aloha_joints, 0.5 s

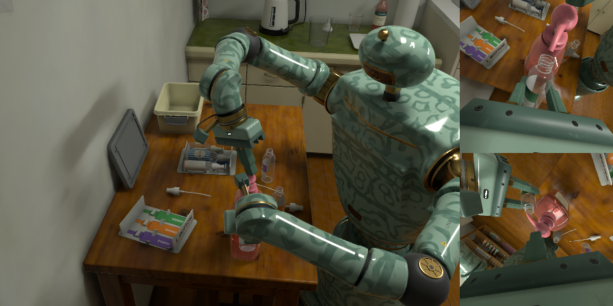R joints 138 18 -103 79 -72 102 4, 519 -17 1028, -22 31 -93, 33 -87 -37, 0. L joints 106 30 -80 83 -86 94 -89, 556 44 921, -25 -59 -77, -92 39 0, 37. Torso joints 165. Base. Camera 884 604 1618, -36 -71 -60, -90 44 1
[1.851, 0.531, -1.400, 1.453, -1.507, 1.645, -1.560, 0.34, 2.415, 0.316, -1.802, 1.382, -1.252, 1.774, 0.073, 0.00, 0.165, 0.000, 0.000, 0.000]

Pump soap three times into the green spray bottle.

[1.848, 0.528, -1.402, 1.445, -1.508, 1.644, -1.567, 0.29, 2.392, 0.323, -1.833, 1.428, -1.232, 1.691, 0.107, 0.00, 0.164, 0.000, 0.000, 0.000]
